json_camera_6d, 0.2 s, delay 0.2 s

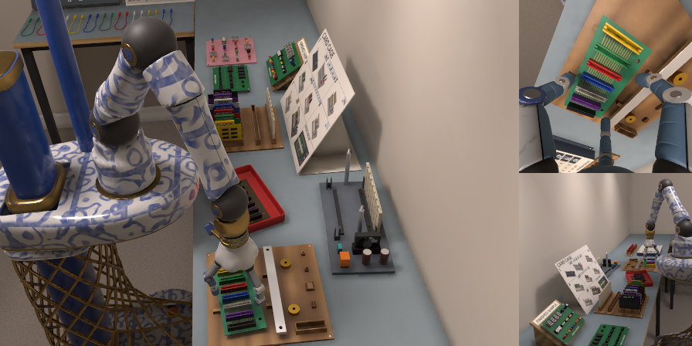R -41 249 1200, 7 77 63, 98 -18 11, 97, tips 0 -57 147, 49 29 147, -49 29 147. Base. Camera 1003, -3 -78 -63
{"arm": {"position": [-0.041, 0.249, 1.200], "rotation": [-0.194, -0.614, 0.765, 0.979, -0.176, 0.107], "gripper": 0.097, "thumb": [0.000, -0.057, 0.147], "index": [0.049, 0.029, 0.147], "middle": [-0.049, 0.029, 0.147]}, "base": [0.000, 0.000, 0.000]}

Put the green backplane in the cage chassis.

{"arm": {"position": [-0.044, 0.271, 1.218], "rotation": [-0.201, -0.612, 0.764, 0.977, -0.181, 0.113], "gripper": 0.080, "thumb": [0.000, -0.047, 0.147], "index": [0.040, 0.023, 0.147], "middle": [-0.041, 0.023, 0.147]}, "base": [0.000, 0.000, 0.000]}
